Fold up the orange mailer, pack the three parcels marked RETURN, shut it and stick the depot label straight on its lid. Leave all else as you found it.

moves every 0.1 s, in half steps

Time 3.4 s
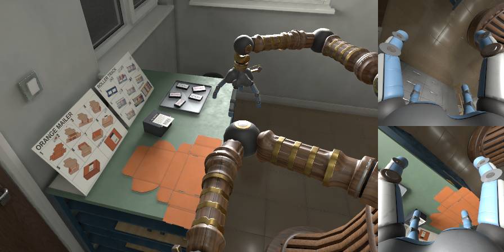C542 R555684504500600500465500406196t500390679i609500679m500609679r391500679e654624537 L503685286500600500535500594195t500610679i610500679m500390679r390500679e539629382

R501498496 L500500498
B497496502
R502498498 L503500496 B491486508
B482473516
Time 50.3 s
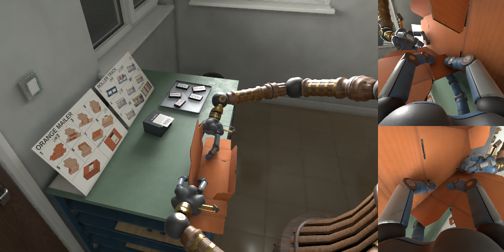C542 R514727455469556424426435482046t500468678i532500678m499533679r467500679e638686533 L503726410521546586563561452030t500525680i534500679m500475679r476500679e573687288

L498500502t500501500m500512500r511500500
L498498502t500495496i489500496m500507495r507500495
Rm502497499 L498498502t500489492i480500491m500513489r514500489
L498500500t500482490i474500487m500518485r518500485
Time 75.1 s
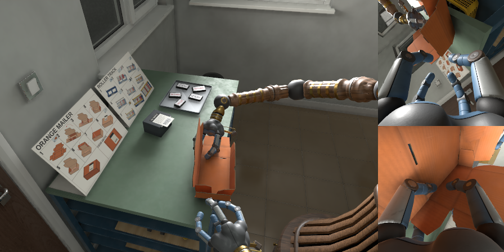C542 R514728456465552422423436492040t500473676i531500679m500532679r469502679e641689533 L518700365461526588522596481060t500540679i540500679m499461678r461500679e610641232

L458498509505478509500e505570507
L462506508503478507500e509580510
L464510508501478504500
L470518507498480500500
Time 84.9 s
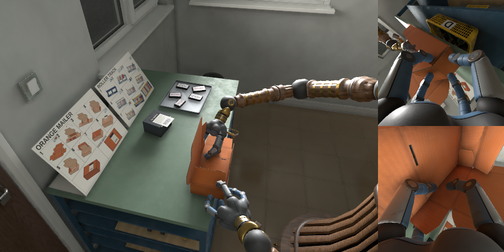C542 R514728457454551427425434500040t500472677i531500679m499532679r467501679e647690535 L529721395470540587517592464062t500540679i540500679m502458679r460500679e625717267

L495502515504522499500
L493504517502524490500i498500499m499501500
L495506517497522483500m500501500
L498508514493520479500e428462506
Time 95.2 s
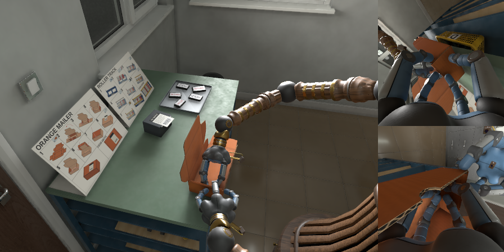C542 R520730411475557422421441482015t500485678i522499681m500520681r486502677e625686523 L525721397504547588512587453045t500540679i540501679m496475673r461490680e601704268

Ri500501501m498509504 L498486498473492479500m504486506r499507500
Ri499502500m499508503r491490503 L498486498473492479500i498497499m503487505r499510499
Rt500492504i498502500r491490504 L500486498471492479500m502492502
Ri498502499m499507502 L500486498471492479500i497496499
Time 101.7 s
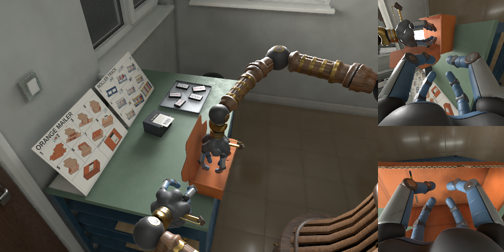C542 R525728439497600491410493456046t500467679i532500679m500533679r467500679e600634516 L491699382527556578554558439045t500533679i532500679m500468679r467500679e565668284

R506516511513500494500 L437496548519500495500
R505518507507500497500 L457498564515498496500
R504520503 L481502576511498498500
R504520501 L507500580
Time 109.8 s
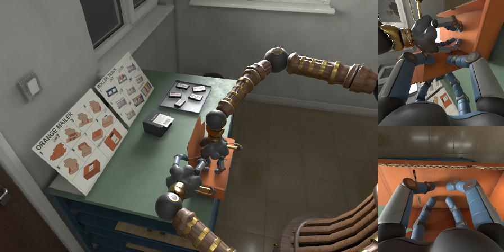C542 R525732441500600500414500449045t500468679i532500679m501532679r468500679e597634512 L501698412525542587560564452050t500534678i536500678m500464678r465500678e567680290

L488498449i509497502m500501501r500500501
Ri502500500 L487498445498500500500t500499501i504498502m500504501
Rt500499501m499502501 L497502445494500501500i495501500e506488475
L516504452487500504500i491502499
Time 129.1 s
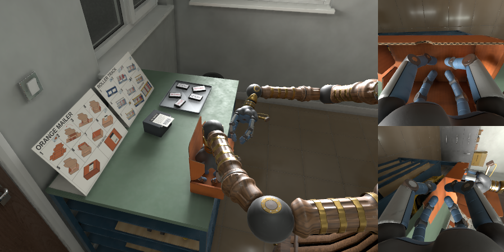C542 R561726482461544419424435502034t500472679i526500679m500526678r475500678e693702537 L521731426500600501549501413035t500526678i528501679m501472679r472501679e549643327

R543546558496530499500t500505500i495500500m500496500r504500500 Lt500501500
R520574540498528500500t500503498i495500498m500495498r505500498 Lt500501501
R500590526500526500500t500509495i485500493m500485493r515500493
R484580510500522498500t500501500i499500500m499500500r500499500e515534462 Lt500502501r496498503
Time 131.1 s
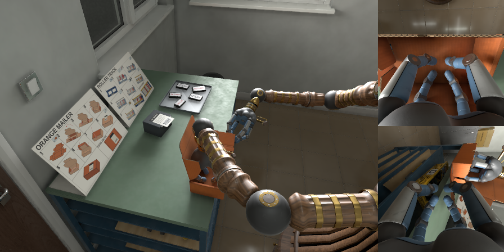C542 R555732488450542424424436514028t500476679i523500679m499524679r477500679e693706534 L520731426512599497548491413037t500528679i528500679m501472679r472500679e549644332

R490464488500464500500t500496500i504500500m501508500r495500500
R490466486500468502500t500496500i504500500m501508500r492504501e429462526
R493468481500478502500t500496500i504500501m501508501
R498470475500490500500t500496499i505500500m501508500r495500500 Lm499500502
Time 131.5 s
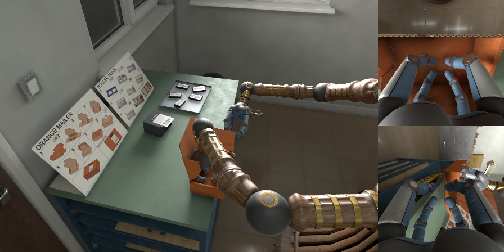C542 R553725485467542416423436498039t500472679i527500679m499531679r472500679e680698539 L520731426512599497548492413037t500528679i528500679m501472679r472500679e549644332

R501474470t500496500i505500500m501507500r496500500
R500478465t500495500i505500500m501507500r496500500 Lm498500502
R496480465t500495500i505500500m501506500r496500500 Lm498500501
R492482462502498502500t500493500i508500500m502508500r493500500
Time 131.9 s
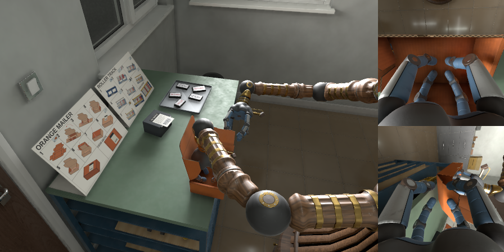C542 R553719478469542415423436496053t500466679i533500679m499539678r466500679e679698539 L520731426512599497548492413036t500528679i528500679m500473679r472500679e549645332

R490482462503496505500m502507501e481492503 Lr497497503
R490480464503496505500m501506501 Lm498498502
R490480466503496505500
R488482465505496505500m500502501
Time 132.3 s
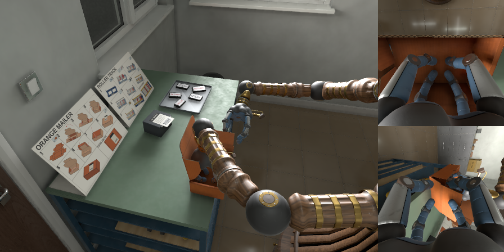C542 R551715470470543415426434492064t500461679i540500679m500544678r461500679e675696540 L520731426512599497548491413035t500528679i528500679m501474679r473499678e549644332

R486484463507496505500 Lm497497502
R487486459507494505500m500500501e469486503
R489488460507494505500m500499501e471486503 Lr496498504
R491492468508498503500m501498501e479488503 Lm497496502r496499504
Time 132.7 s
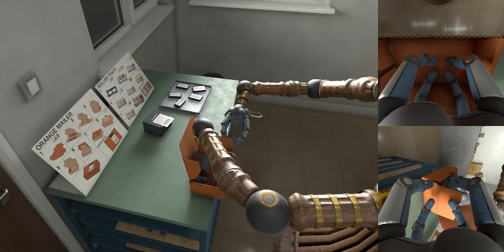C542 R548712462472547416429432485063t500461679i540500679m500543679r461500679e669693541 L520731426512599497548491413035t500528679i528500679m501473679r473499679e549644332

R494496475508500503500m501498500e485490504 Lr495499504
R496498477508500503500m501498500
R495498481506502503500 Lm496496502
Rm501498500
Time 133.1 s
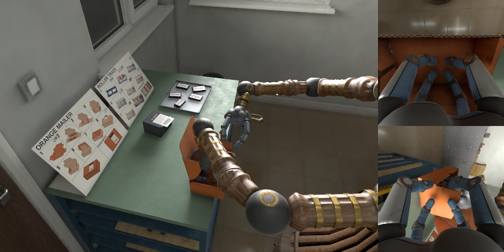C542 R547712458471550419430431482061t500461679i540500679m500541679r461500679e667691541 L520731426512599496548491413035t500528679i528500679m501473679r473499679e549644332

Lr494500504
Rm501500500
hold
R499504494504500501500 Lm495495502r494501503
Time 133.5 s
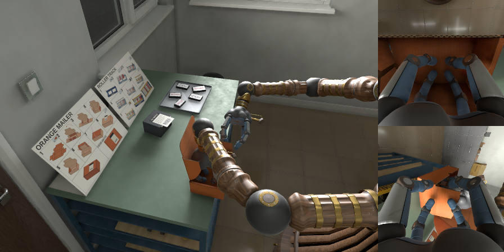C542 R546712458470551419430431482059t500461679i540500679m500540679r461500679e667691541 L520731426512599496548491413036t500528679i528500679m501473679r473499679e549644332

R498512489511500506500
R496518485516502511500
R494520485518502511500 Lr494502504
R496520487516502511500m499500500
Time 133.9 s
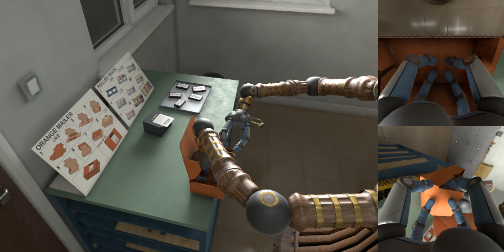C542 R545715456465557426435428475060t500461679i540500679m502540679r461500679e667690542 L520731426512599496548491413036t500528679i528500679m500473678r472499678e549644332

R498522489510500512500 Lr494502504
R497522493506500513500m498499500 Lm495494503
R496524497504500513500m497498500e513518492
R496524499500498512500m497497500 Lr494503504
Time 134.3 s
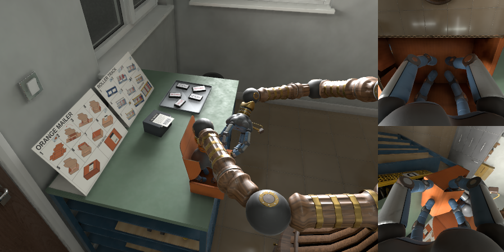C542 R545719455460556428442423472062t500461679i540500679m502542680r461500679e670694541 L520731426512599496548491413036t500528679i528500679m500473678r472499678e549644332

R496522501494494511500m497496499
R496520501488490508500
R496522501487490508500m496494498
R496524501487490508500m496493498r498500501 Lm495493504r494504505
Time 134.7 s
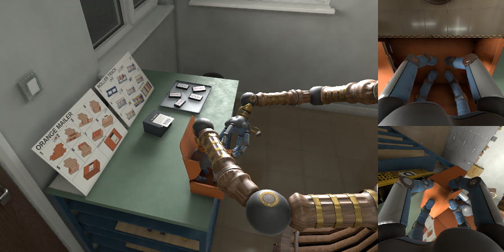C542 R544723456460546421452416476064t500461679i540500679m501544680r462500678e673702536 L520731426512599496548491413035t500528679i528500679m500473678r472499678e549644332

R496524501487488508500m496491497
R496520499489490504500m496490497 L507508495t500494500i495500500m498502502r502502502e500504514
Rm496488496r497500502 L507468495t500489499i489500500m499506500r509501500e499484506
Rm495486496 L506434499501500494500t500494500m501507499r507502499e498470498
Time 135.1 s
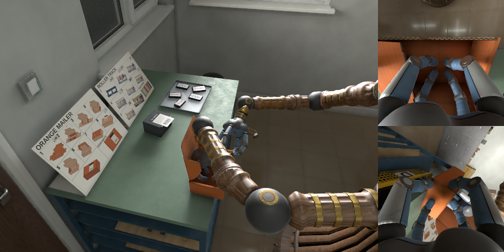C542 R543726457462539416456413479066t500461679i540500679m503546681r463500677e673707531 L521726426514599496548490413025t500521679i522500679m499476680r476500680e549643332

R501504492500498498500m494485495r496500503 L507418505507500497500t500494500i494500500m502508499r509500499e497462495
Rm493484495r495500503 L512436510514500500500t500498499i497500498m501504498r504500498e500482478
Rm493483494r495500503 L512464514524500504500t500492496i490500494m500512494r512500494e503506456
R501506494m494482494r495501503e492500501 L511486516532500505500t500499499i498500499m500502499r503500499e505522446
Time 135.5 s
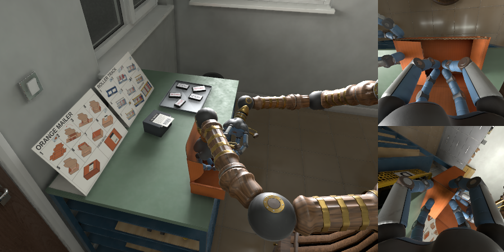C542 R543725457462540416456413479065t500461679i540500679m501545680r461499679e673706531 L523715430512599509548502412010t500515677i513500676m500485676r486500676e549638326

Rm494481493e491506503 L513494518534500506500t500495498i493500497m500508497r508500497
Rm494480493 L516496523534500506500t500492496i488500494m500512494r512500494
Rm495480493 L516494525535500506500t500489494i485500491m500515491r515500491
Rm496482493 L516496523535500508500t500504502i506500503m500495503r494500503
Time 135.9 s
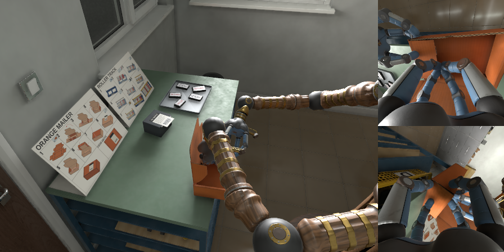C542 R543726457462540416456413479061t500461679i540500679m499542679r459499680e673707531 L526714436507594534547527416004t500512676i510500675m500489675r490500675e550645313

L515496521535500508500t500505503i507500504
Rm497482493r497502501 L517496521534500506500e520554453
Rm497482493 L516496523534500506500e521554459
Rr498502500 L513496520529500507500
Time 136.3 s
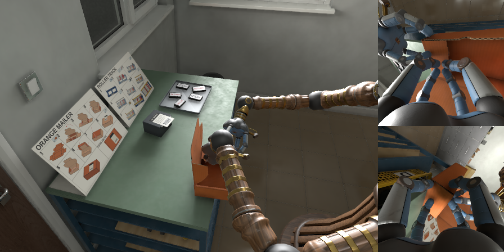C542 R543726457462540416456413478061t500460679i540500679m499541679r459499680e673706531 L529712442503583556545549425014t500517679i516500679m500483678r483500678e554656303

Rm497481493
hold
Rm497481493r499503500
Rr500503500
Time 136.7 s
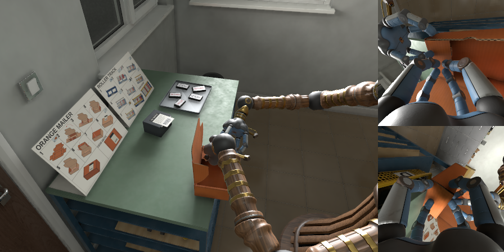C542 R543726456463539416456413478061t500460679i540500679m500541679r458500679e673706531 L529712443502581559545552427014t500517679i516500679m500483678r483500678e556659301

hold
hold
Rr501502500 L501500494
hold
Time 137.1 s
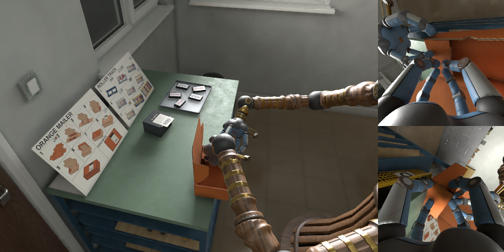C542 R543726456463539416456413478061t500460679i540500679m500541679r459500679e673707531 L529712442502581559545552427014t500517679i516500679m500483678r483500678e556659300

hold
Rr502503500
Rm496481493
Rr502503499 L502500498502498500500
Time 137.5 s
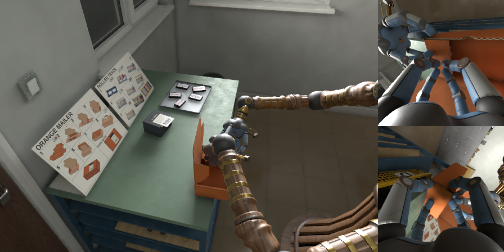C542 R543726457463539416456413478061t500460679i540500679m501540679r459500679e673707531 L529712442502581559545552427014t500517679i516500679m500483678r483500678e556659300

L507512497504490499500
Rm495481494r502502499 L511526496509482497500
Rm494481494 L508534499511488498500
Rr503502500 L504536503512496498500e518542489
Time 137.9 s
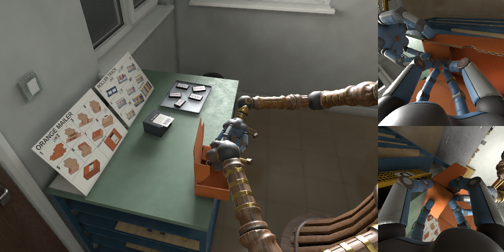C542 R543726456463540416456413478060t500460679i540500679m501539679r459501679e673707531 L530718442498577564552556435012t500515678i516500679m500483678r483500678e559666297

L503536509517502497500
L502534511519504495500t500503502
Rt500501500m493482493 L502532511515502492500
R501504496498498500500r503501500 L503528509513502492500t500503502
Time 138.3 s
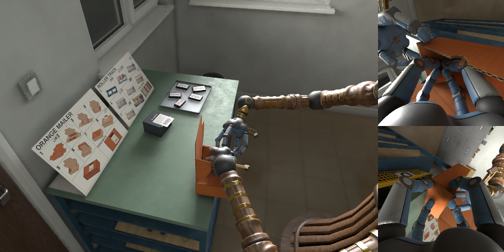C542 R543726457463540416456413478057t500460679i540500679m500537679r460501679e673706531 L531725445502569573553561441014t500517679i516499679m500483678r483500678e564676296

R501500496494490499500 L503522509509502493500t500501500
R501492496490480500500m495486493r503501499 L503520509507500495500
R501490494488480500500m496488494 L503514509505500497500t500499500
R501490492490486500500m498490495 L503508509t500499500i502501501m500499501
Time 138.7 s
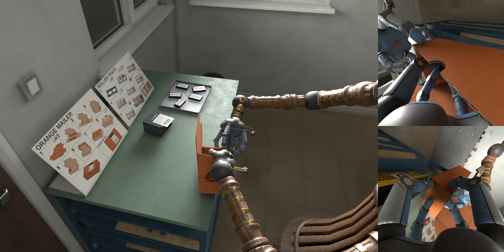C542 R543725457472535411458412478053t500461679i540500679m497533677r458495679e668706530 L531728447505565576555562444013t500517679i515500678m500485677r483500678e566683296

R502492490494490501500m498492496r505506499 L504508513
R502494486m499495497r507507500 L507510517i504500502m500497502e490498521
R503496484m500497498 L507510519498500498500t500500499i505499503m500496503
R503496482m500499499r508509500 L507510521i506498504m501495504
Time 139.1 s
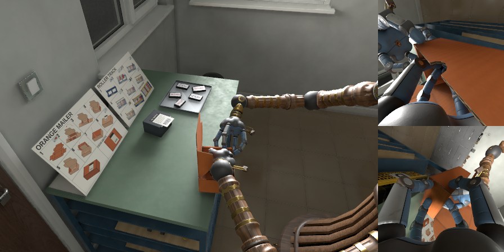C542 R543724457472535411459412478051t500461679i540500679m497531676r457493679e666706530 L531727448505564576556561444010t500517679i513503676m499488676r483500678e566682297

Rm501501499 L509510522498502500500i507496505m501493505
Rm502503500r509510499 L508510524i508495505m502492505
R501498480m502504501r509515499 Li510494506m503490506
Rm502506503r510516499 Li511493506m504489506r501499500
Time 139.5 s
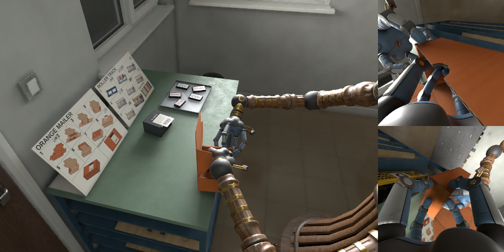C542 R543724458472535411458412478054t500461679i540500679m499534676r458493679e667706530 L531727449505565576555561444009t500517678i512504676m498489676r483501679e565682298

Rm501506503r510517499 Lt500500501i512492507m504488507
Rm501505502r510515499 Li513491507m505486507
Rr510515498 Li514490508m505485508
Rr510516498 L510510522i515490508m505484508
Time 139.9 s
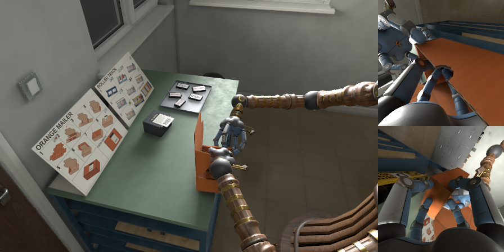C542 R543724458471535411458412478059t500461679i540500679m500539679r459493679e667706531 L531727449506565576555561443009t500516679i512503676m498488676r483500679e565682298

Rr510517498 L510508524i516489508m506484508
R504496476r510518498 L512508526i518489508m506483508
Rr510519498 L512506526i519488509m507482509
Li520488509m507481509
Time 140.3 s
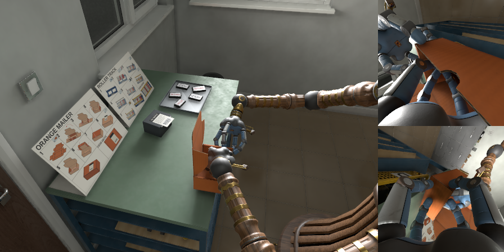C542 R543724459471536411458412478059t500461679i540500679m500539679r460493678e667706531 L531727450506565576555561443010t500517679i512502677m499487677r484500679e565682299

Rr510520499 Li521487509m507480509
Rr509521499 Li521489508m507480508
Rr509522498
Rr507522498 Li520492508m505482507
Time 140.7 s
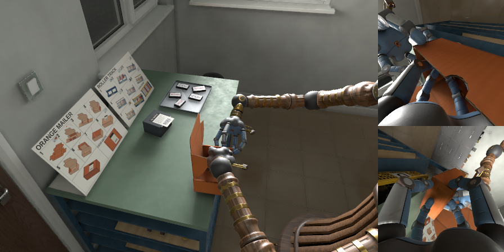C542 R543724458471535411458412478060t500461679i540500679m500541679r462497678e667706531 L531728450506565576555561443013t500517679i515497678m501484679r484500679e565682299

R502498474 L509504518i520493508m504482507
R502504474r506522499 L510512516i520494508m504482507
R504508476r505522499e481504491 L510518516
R504510476m499497499e481504491 L508520515i521495507m503482506
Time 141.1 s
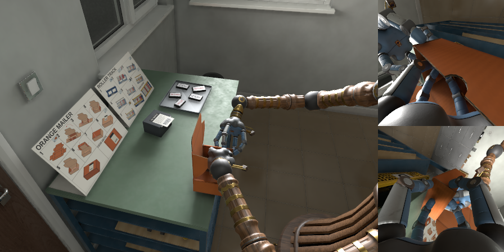C542 R543726459471535411458412479063t500461679i540500679m501543680r463502678e667706530 L531729450506565576555562444015t500517679i516496679m502483679r484500679e565683299

R502508476r504520499e480506488 L510522516i521496507m502482506
Rm498493498r503518500e480506488 Lt500501500i521497507
R502502478m497490497r500516501 Li521498508
Rm495487496r497515502 Lt500505502m505486506
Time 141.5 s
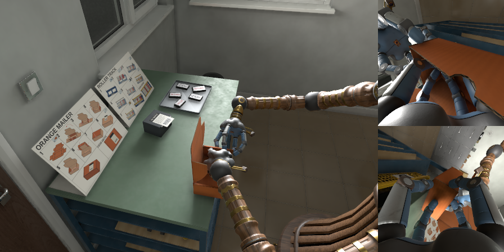C542 R543727459471535411459411479068t500461679i540500679m504548681r468508676e668707530 L531731450505565576555561444013t500513677i517500679m498480680r484499678e566684299

Rm494486496r495514503 Lt500506503i520496508r499501501
Rm493484495r493512504 L510506516t500507503m507488505r498501501
R500500476m493483494r492510504 Lt500508504m507488505
Rm493481494r491509505 Li518492507m508489505
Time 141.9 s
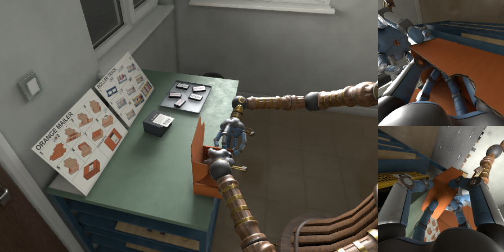C542 R543727459471534411459411479067t500461679i540500679m503547681r466510676e668707530 L531731450505565576555561443013t500513677i518503680m498480680r485499678e566684300

Rm493480493r491507505 Lt500509504m508490504r497502501
Rm492479492r490506506 Lt500510505i517491506m509490504
R499502480m492478492r489505506 L510506514i517490506m509490504
R501502484m492478491r488504507 L508506512t500511506i517489506m509491504
R500502488498492500500m492477490r487503507 L507506509t500512506i516489506m510492504
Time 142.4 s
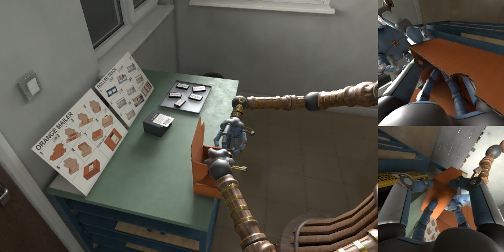C542 R544726459471534410459411479065t500461679i540500679m501545681r465508677e668707530 L531730450506565576555561443013t500513677i519503680m498480680r484499678e566683300

R499502492500494502500m492476490r486502507 L505506505t500513506i516488506m510492503r497502502
R503496492505500509500m493476489r485501507 L503508505t500514506i515488505m511493502r497502502
R507486493513506518500m493475489r484500506 Lm510494502
R511480494519510521500m495476489r485499505e535500508 Lt500515506i513489504m509494502r496502502
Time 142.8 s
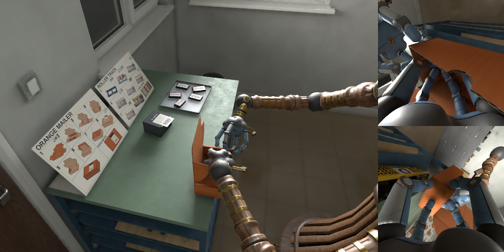C542 R544724459466537414466409475058t500461679i540500679m496538677r458504682e672708530 L531730450506565576555561443013t500513677i520500681m502480680r484500679e566684299

R511478496519512521500r490499502e539496511 Lt500516507i512490504m507495502
R510480502517510507500m499488494r497498500 L505508507t500516507
R506482503515508484500m499494498r503499499 Lt500516507i509494503m503497501
R502484502513508470500m504504503r508499498 Lt500517507i506496502m502499500r497502501
